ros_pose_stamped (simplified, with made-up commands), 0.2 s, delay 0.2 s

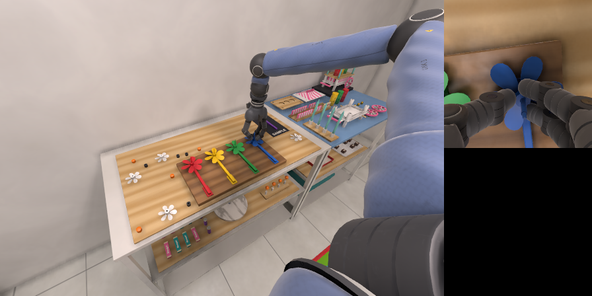R 727 -542 70, 0 0 -100, -14 -99 0, 5, tips 0 -14 178, 15 10 178, -15 17 179. Base. Head -28 41. Camera 130 -47 660, 66 -35 -66, -47 -89 0
pose: {position: {x: 0.7266, y: -0.5419, z: 0.0700}, orientation: {x: 0.997, y: -0.073, z: -0.002, w: 0.001}}
gripper: {position: 0.0048}
thumb: {thumb_x: 0.0000, thumb_y: -0.0138, thumb_z: 0.1775}
index: {index_x: 0.0152, index_y: 0.0096, index_z: 0.1777}
middle: {middle_x: -0.0152, middle_y: 0.0175, middle_z: 0.1786}
base: {forward: 0.0000, left: 0.0000, turn_left: 0.000}
head: {pan: -0.484, tilt: 0.718}

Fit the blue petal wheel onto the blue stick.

pose: {position: {x: 0.7267, y: -0.5419, z: 0.0699}, orientation: {x: 0.997, y: -0.073, z: -0.002, w: 0.001}}
gripper: {position: 0.0195}
thumb: {thumb_x: 0.0000, thumb_y: -0.0204, thumb_z: 0.1764}
index: {index_x: 0.0152, index_y: 0.0206, index_z: 0.1774}
middle: {middle_x: -0.0152, middle_y: 0.0242, middle_z: 0.1776}
